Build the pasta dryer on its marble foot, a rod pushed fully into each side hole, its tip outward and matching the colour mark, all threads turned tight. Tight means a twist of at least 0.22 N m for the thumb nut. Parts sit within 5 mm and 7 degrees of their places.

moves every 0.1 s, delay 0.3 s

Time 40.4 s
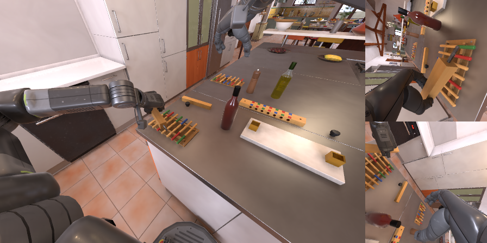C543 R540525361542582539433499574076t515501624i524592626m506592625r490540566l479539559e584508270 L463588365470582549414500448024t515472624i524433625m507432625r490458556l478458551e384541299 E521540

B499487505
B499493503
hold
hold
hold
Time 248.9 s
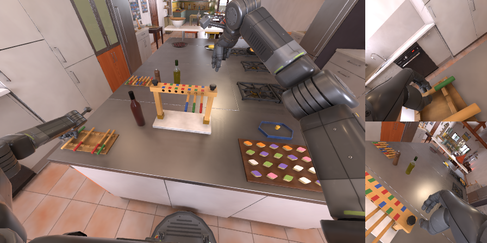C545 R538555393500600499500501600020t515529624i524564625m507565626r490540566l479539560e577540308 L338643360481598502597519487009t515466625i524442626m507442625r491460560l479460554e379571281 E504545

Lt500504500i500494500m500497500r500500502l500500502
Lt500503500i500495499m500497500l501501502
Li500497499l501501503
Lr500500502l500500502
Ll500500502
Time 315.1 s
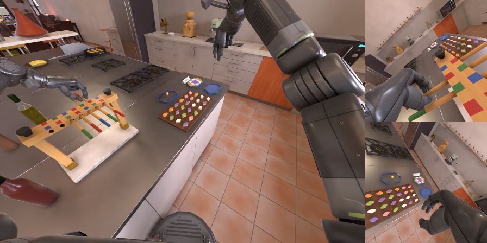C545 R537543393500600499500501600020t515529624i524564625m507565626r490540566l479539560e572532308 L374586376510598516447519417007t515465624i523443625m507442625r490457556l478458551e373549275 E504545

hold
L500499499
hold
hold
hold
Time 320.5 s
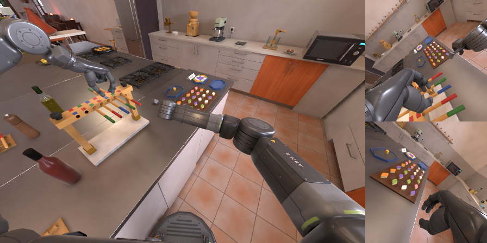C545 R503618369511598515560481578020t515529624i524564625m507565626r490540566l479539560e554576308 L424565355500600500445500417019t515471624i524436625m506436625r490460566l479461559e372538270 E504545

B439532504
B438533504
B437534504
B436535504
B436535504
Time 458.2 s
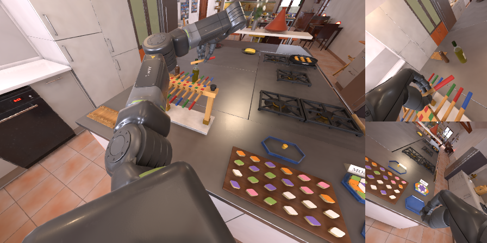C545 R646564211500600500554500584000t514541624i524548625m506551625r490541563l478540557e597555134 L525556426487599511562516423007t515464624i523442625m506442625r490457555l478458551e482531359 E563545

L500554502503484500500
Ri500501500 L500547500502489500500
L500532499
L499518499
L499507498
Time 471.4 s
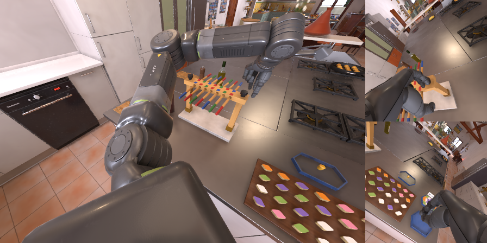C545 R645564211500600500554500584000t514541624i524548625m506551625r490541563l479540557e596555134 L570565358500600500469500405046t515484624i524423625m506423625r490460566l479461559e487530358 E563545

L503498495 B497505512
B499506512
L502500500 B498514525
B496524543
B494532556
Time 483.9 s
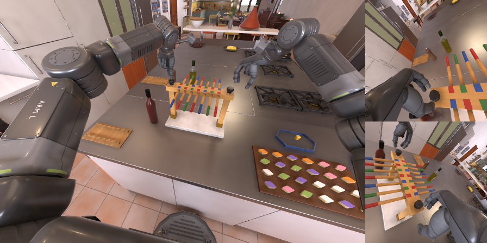C545 R564566378500600500459500591046t515516624i523577625m506577625r490540566l479539559e601550291 L483568406500600500519500402031t515481624i524435625m506435625r490460566l479461559e435532321 E511545

Lt500496500
Lt501490498i499504499m500505499r500500499l500500499
Lt501482494i499509497m500509496r500500497l501500497
Lt500500501i500499500m500499500r500501500l501500500
Lt499506502r500500501l500500501
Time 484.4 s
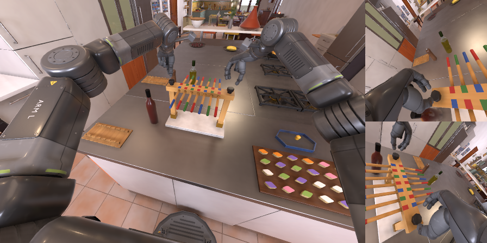C545 R558567386500600500458500591046t515516624i523577625m506577625r490540566l479539559e592548296 L483567405500600500519500402017t515470624i524438625m506438625r490460566l479461560e436532321 E511545

hold
Lm500498501
hold
hold
R501510498
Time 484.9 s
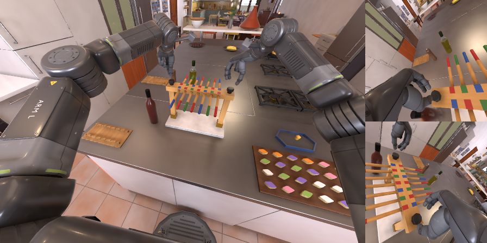C545 R558567386500600500458500591046t515516624i523577625m506577625r490540566l479539559e592548296 L483567405500600500519500402014t515467624i524438625m506438625r490460566l478461559e436532321 E511545

R502520497t500503500i500498500m500497500
R502526497i500499500m500498499
R501523498t500510499i500495500m500495499r500500498l500501498
R500516499t500504500m500496500r500500501l500500501
R499509498t500507500i500491500m500491500r500500501l500500501
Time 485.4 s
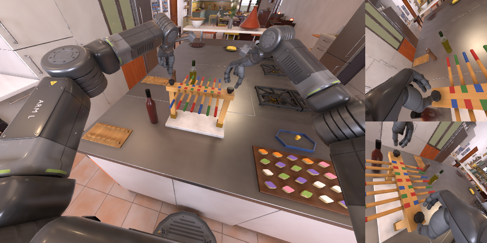C545 R558572385500600500458500591044t515518624i523576625m506575625r490540566l479539559e594551295 L483567405500600500519500402016t515468624i524438625m506437625r490460566l478461560e436532321 E511545

Rt500506500i500491500
Rt500511498i500496499m500496499r500500499l500500499
R500499499t502522493i499493497m500492496r500500497l501500497
Rt503531488i498488496m499488494
Rt503529489m499487494r500500497l501500497
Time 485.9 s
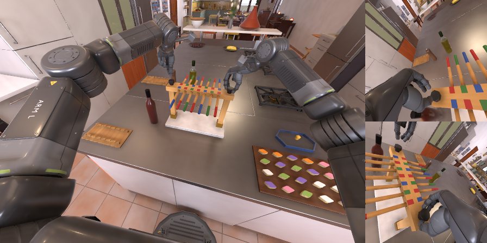C545 R558578385500600500458500591028t515525624i524568626m506568625r490540566l479539560e595555294 L483567405500600500519500402016t515468624i524438625m506437625r490460566l478461560e436532321 E511545

Rt503530489i498484496m499484494r500500497
Rt502522493i499488497m500487496r500500497l500500498
R499499499500502500500t502520494i499489497m500489496r500500497l500500498
R499499499500507500500r500500497l500501498
R499499499500511500500l500501498
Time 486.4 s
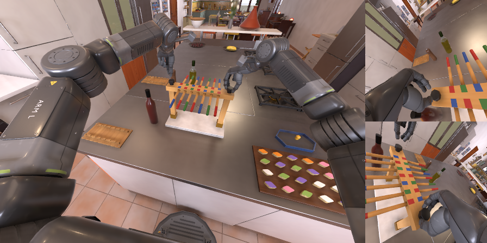C545 R558579385500600500458500591025t515528624i523568625m505568624r490540562l479539556e595555294 L483567406500600500519500402016t515468624i524438625m506437625r490460566l478461560e436532321 E511545

R499498499500513500500r500501498l500501498
R499498499500513500500t505525491i498489497m500488495l500501498
R499498499500512499500t507528490i498488497m500486495r500501498
R500498499500512500500t508531488i498487496m500484494r499501499l500501499
R500498498500513500500t510531488r499501499
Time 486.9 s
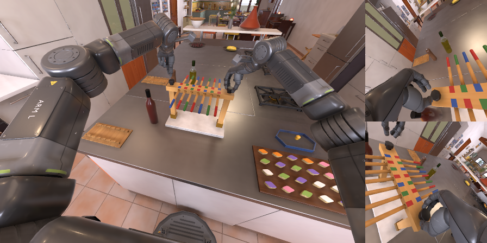C545 R558578385500600500474500597025t511527624i524566625m506568625r490541558l479541552e596555294 L483567406500600500519500402016t515468624i524438625m506437625r490460566l478461560e436532321 E511545

R500498498500512500500m499483493r500502499e499496500
R500498499500509499500t513531488
R501498499500506500500
R501498499500505500500
R500499498500499500500t516531488
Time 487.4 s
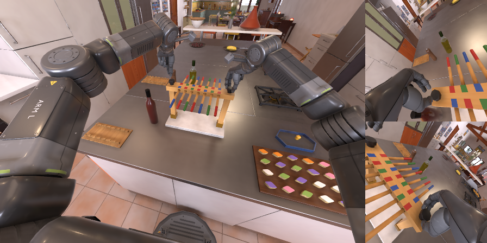C545 R558578385500600500492500600024t508528623i524565624m507569625r490542556l478542551e595554294 L483567405500600500519500402016t515468624i524438625m506437625r490460566l478461560e436531321 E511545

hold
Rt517531488 L500500498
hold
hold
Rt510518495i498493498m499490497
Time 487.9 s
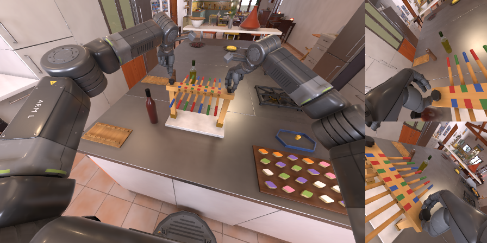C545 R558578385500600500492500600024t509528623i524565624m507569625r490543556l478542551e595553294 L483567405500600500519500402016t515468624i524438625m506437625r490460566l478461560e436531321 E511545

Rt501502500i500499500m500499500
Rt500499500i500501500m500501500
Rt500499500i500502500m500501500
Rt501499500i500502500m500502500
Rt501498500i500503500m500503500
Rt503491500i500508500m500508500r500498502l500499502
Rt505489500i499509500r500498506l500499503
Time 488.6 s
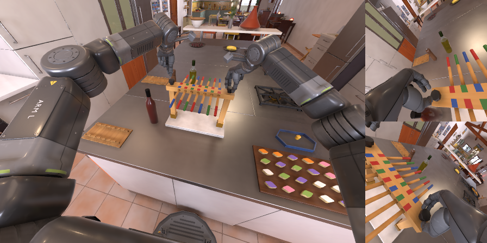C545 R558578385500600500493500600029t508525624i525567625m507570625r490543556l478542551e595553295 L483567405500600500519500402016t515468624i524438625m506437625r490460566l478461560e436531321 E511545

Rt505493500m500503500r500500505l501497504
Rt503498501r500499503l501499505
Rt502501501r500500502
Rl500500503
R500498499i500500501r499500502
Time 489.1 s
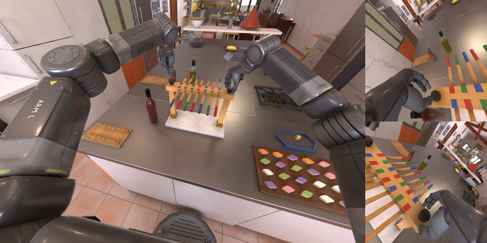C545 R558578385500600500493500600047t513515624i524576625m507578625r490541561l478540554e595553294 L483567405500600500519500402016t515468624i524438625m506437625r490460566l478461560e436532321 E511545

Rr499500502l500500502
R500496499r500500502
R500492498r500500502
R500482498500499500500t500506500i500494500m499495500r500499502
R499471498500498500500t500511500i500489500m499489500
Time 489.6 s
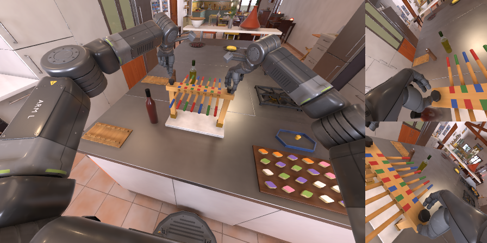C545 R558578385500600500493500600046t515516625i524577626m507577625r490541564l478539559e595553295 L483567405500600500519500402016t515468624i524438625m506437625r490460566l478461560e436531321 E511545

R498462495501494500500i500491500m500491500
R494460488500487500500t501509498i499495499m500496499r500500499l500500499
R490466476500480500500t500501500i500497500m500499500r500501500l501500500
R482478461500475500500t500502499i500497499m500498499
R477490449500473500500t501512497i499492498m500493498r500500498l500500499e523507486
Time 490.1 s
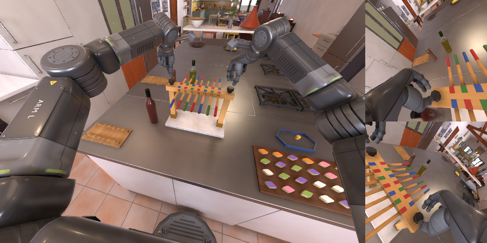C545 R557564383500600500484500599025t515527624i524567626m506567625r490540566l478539560e594547295 L483567405500600500519500402016t515468624i524438625m506437625r490460566l478461560e436531321 E511545

R474496442500472500500t500502500i500499500m500497500r500499500l500499500
R473499440499472500500t500507499i500497500m500498500r500500499l500500499
R471499439499471500500t499495502i501503501m500501502r500500501l500500501
R472505444499471500500m500501501
R477515453499471501500
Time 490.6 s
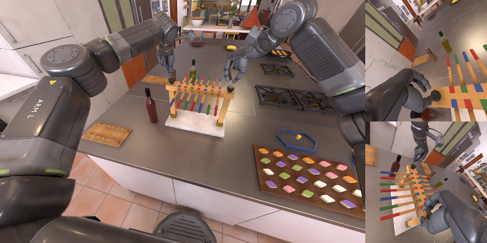C545 R546557360501600501442500581015t516533623i523562625m506563624r490540565l479539559e603548289 L483566405500600500519500402016t515468624i524438625m506437625r490460566l478461560e436531321 E511545

R483530466499472501500
R491545481499473500500 L500499499
R497553492499476500500e501532495
R499551497499482500500e501528494
R500540499500490500500e501522494
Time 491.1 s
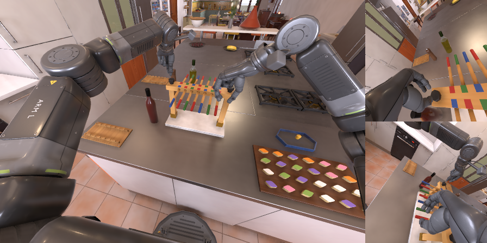C545 R536568340501600501410500544019t515530625i524564625m506564625r490540566l478539560e607559286 L483566406500600500519500402016t515468624i524438625m506437625r490460566l478461560e436531321 E511545

R499527498500495500500e501514496
R499514498e500508498
hold
hold
hold
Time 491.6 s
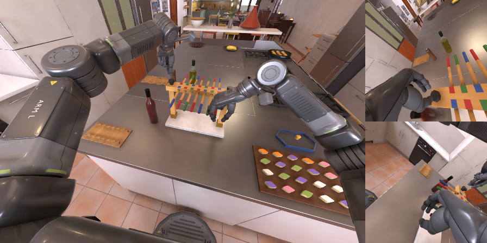C545 R536586339500600500404500527019t515530625i524564625m506564625r490540566l478539560e608569284 L483567406500600500519500402016t515468624i524438625m506437625r490460566l478461560e436531321 E511545

hold
R501499501
R502499504
R503499506
R502499506
R502498506
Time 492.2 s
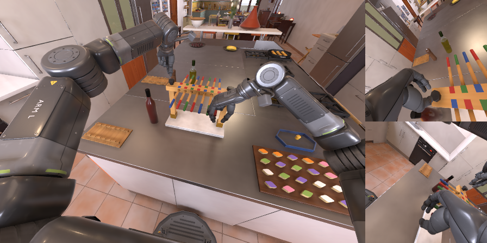C545 R536587339500600500404500527019t515530625i524564625m506564625r490540566l478539560e608570284 L483567406500600500519500402016t515468624i524438625m506437625r490460566l478461560e436531321 E511545

R501497505
R502497502
R502498499
hold
hold
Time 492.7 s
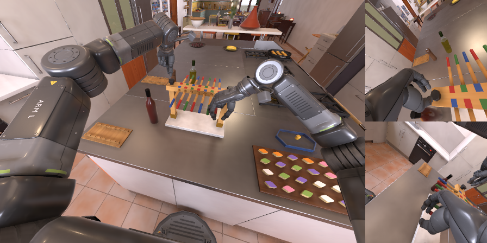C545 R537587343500600500404500527019t515530625i524564625m506564625r490540566l478539560e606570285 L483567406500600500519500402016t515468624i524438625m506437625r490460566l478461560e436531321 E511545

R499499494
R496499490
R489499493
R483500499
R479501504
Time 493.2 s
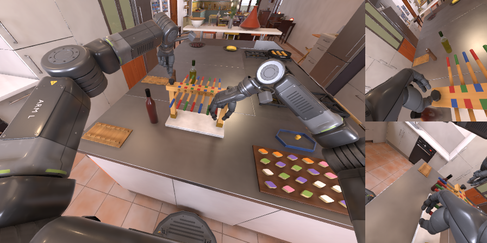C545 R538587341500600500404500527019t515530625i524564625m506564625r490540566l478539560e607570285 L483567406500600500519500402016t515468624i524438625m506437625r490460566l478461560e436531321 E511545

R480501505
R487500505
R496499505500500501500
R502497505
R502496505
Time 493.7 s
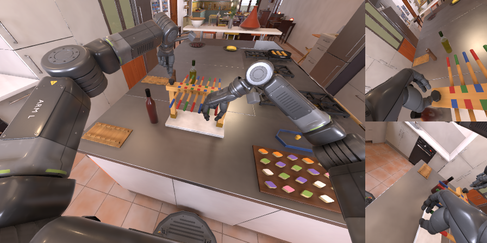C545 R529588343500600500404500527020t515530625i524564625m506564625r490540566l478539560e602570288 L483567406500600500519500402016t515468624i524438625m506437625r490460566l478461560e436531321 E511545

hold
R500498500
R499499494
R496499490
R489500493
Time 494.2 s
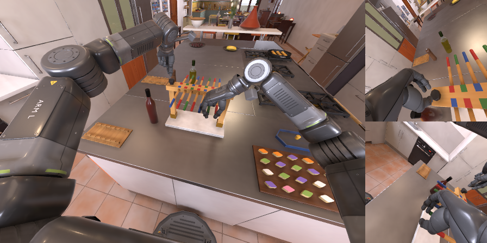C545 R529587345499600500404499527020t515530625i524564625m506564625r490540566l478539560e601569289 L483567406500600500519500402016t515468624i524438625m506437625r490460566l478461560e436531321 E511545

R483500500
R478500504
R478500506
R486500506
R496499506
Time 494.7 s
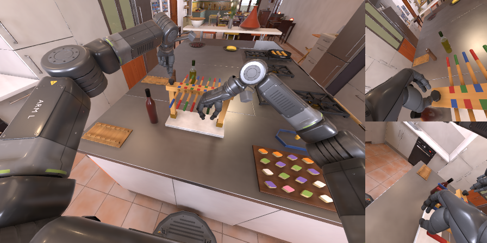C545 R524587344499600500404500527020t515530625i524564625m506564625r490540566l478539560e600570290 L483567406500600500519500402016t515468624i524438625m506437625r490460566l478461560e436531321 E511545

R503498505
R503497504
R502497502
R501498499
R500499493
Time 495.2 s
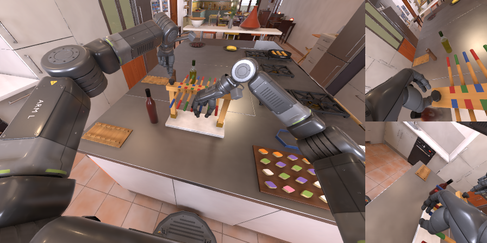C545 R521587347500600500404500527020t515530625i524564625m506564625r490540566l478539560e595569293 L483567406500600500519500402016t515468624i524438625m506437625r490460566l478461560e436531321 E511545

R497499490
R490499493e498496502
R483500500e489496507
R478500504
R478500505
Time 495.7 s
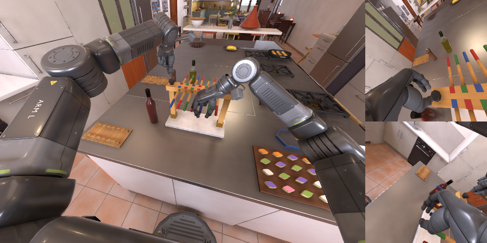C545 R520587345499600500404499527020t515530625i524564625m506564625r490540566l478539560e595569293 L483567406500600500519500402016t515468624i524438625m506437625r490460566l478461560e436531321 E511545

R487499507
R497499507
R503498506
R503498503
R503498501
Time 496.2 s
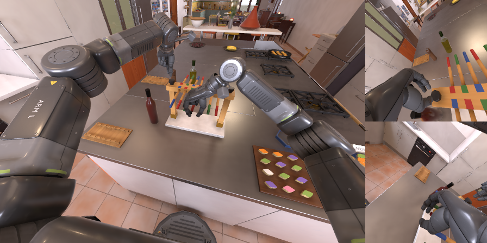C545 R512587348500600500404500527020t515530625i524564625m506564625r490540566l478539560e589568296 L483567406500600500519500402016t515468624i524438625m506437625r490460566l478461560e436532321 E511545

hold
R502499499
R501499498
R500499493
R497499490
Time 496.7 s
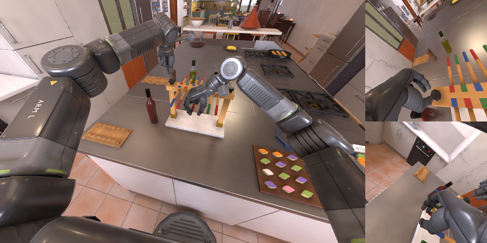C545 R512587350499600500404500527020t515530625i524564625m506564625r490540566l478539560e588567297 L483567406500600500519500402016t515468624i524438625m506437625r490460566l478461560e436531321 E511545

R490499493
R483500499
R479500504
R479500505
R488499506
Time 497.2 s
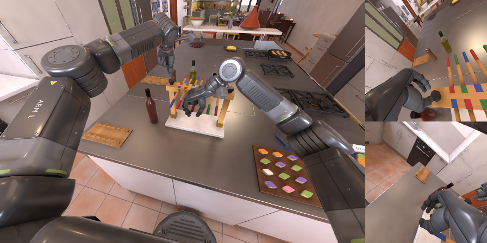C545 R510587348500600500404500527020t515530625i524564625m506564625r490540566l478539560e588568297 L483567406500600500519500402016t515468624i524438625m506437625r490460566l478461560e436532321 E511545

R497499506
R503498505
R503497504
R503497502
R501498499
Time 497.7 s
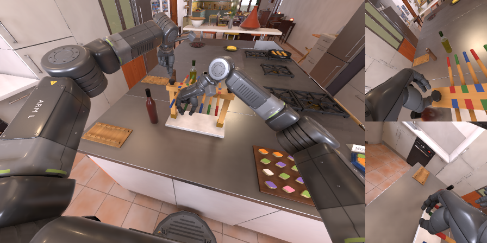C545 R504587351500600500404500527020t515530625i524564625m506564625r490540566l478539560e582567299 L483567406500600500519500402016t515468624i524438625m506437625r490460566l478461560e436531321 E511545

R500499494
R498499490
R499499491
hold
R500499497
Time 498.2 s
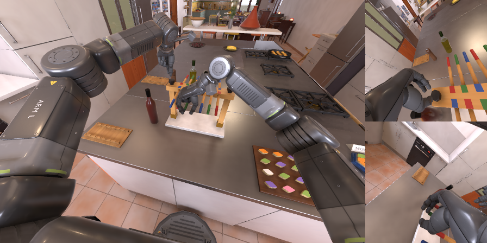C545 R504587351500600500404500527020t515530625i524564625m506564625r490540566l478539560e582567299 L483567406500600500519500402016t515468624i524438625m506437625r490460566l478461560e436531321 E511545

R500499498
hold
R500496499 L497498495
R500490499 L491498489
R500478499500502500500 L480497478
R500464498500506500500e498477504 L467497467
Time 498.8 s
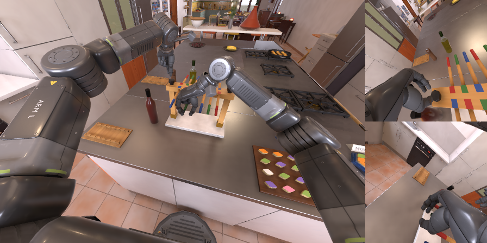C545 R504587349500600500404500527020t515530625i524564625m506564625r490540566l478539560e583567299 L483567406500600500519500402016t515468624i524438625m506437625r490460566l478461560e436531321 E511545

R499451498500512499500e499468503 L458496459
R499441498500520499500e497461503 L454495454
R500435498500526500500e495456502 L454495452
R501432498501529500500e493451499 L453496452
R501431498501529500500 L455496454
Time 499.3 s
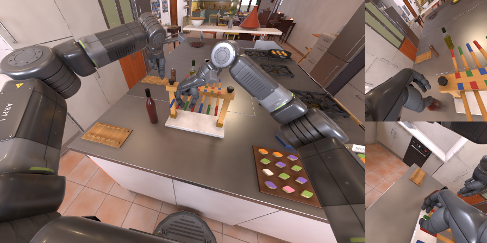C545 R503574349500600500406500535020t515530625i524564625m506564625r490540566l478539560e582559300 L471567394500600501519501402016t515468624i524438625m506437625r490460566l478461560e417531316 E511545

R501432498500530500500 L456497455e455509464
R501431499500529500500 L463495462e465505468
R501433499500529500500 L473497471
R501444499500525500500 L485498483
R502459499501518500500 L495498493
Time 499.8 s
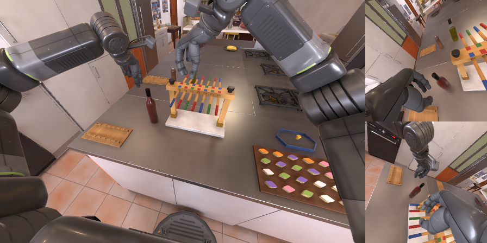C545 R504540349500600500433500575020t515530625i524564625m506564625r490540566l478539560e578534300 L448565371501600501519501402016t515468624i524438625m506437625r490460566l478461560e390533300 E511545

R502477499501510500500
R503490499500504500500
R502497499500501500500
R501499498
hold
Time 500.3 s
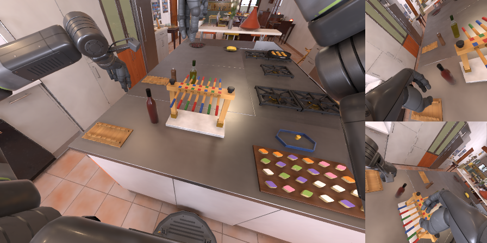C545 R504516350500600500465500594020t515530625i524564625m506564625r490540566l478539560e568515295 L441564364501600500519500402016t515468624i524438625m506437625r490460566l478461560e384535293 E511545

hold
hold
L502498498
R503499498
L502498498
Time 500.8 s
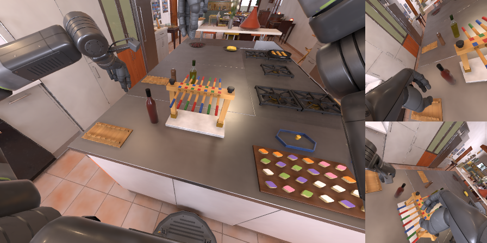C545 R504515349500600500466500594020t515530625i524564625m506564625r490540566l478539560e567514294 L441564364500600500519500402016t515468624i524438625m506437625r490460566l478461560e384535293 E511545

hold
L501498498
hold
hold
hold
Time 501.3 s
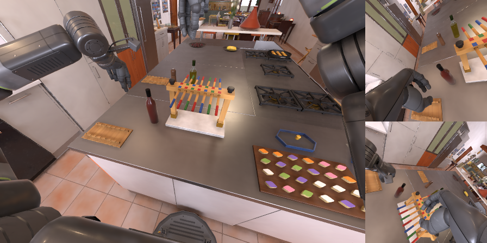C545 R504515349500600500466500594020t515530625i524564625m506564625r490540566l478539560e567514294 L441564363500600500519500402016t515468624i524438625m506437625r490460566l478461560e384535293 E511545

R501499499
hold
hold
R501499498
hold
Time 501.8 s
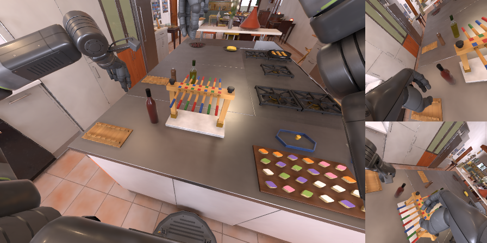C545 R504515349500600500466500594020t515530625i524564625m506564625r490540566l478539560e567514294 L441564363500600500519500402016t515468624i524438625m506437625r490460566l478461560e384535293 E511545

hold
